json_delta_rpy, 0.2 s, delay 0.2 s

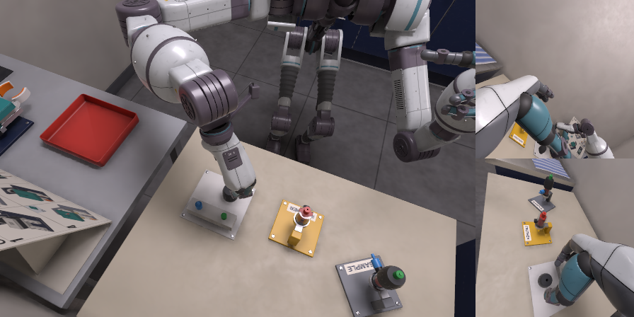R 774 -276 121, -26 -13 -96, 81 52 -28, 38, tips 21 18 153, 22 98 155, 8 54 92. L 628 113 362, 8 -100 -5, -99 -8 -6, 119, tips 21 13 152, 30 -130 154, 6 -130 154. Camera 1098 -239 744, -52 -5 -85, -12 99 2

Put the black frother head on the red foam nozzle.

{"right": {"position": {"x": 0.3, "y": -0.1, "z": -5.5}, "rotation": {"roll": -0.1, "pitch": -0.1, "yaw": -0.2}}, "left": {"position": {"x": 0.1, "y": -0.1, "z": 0.0}}}
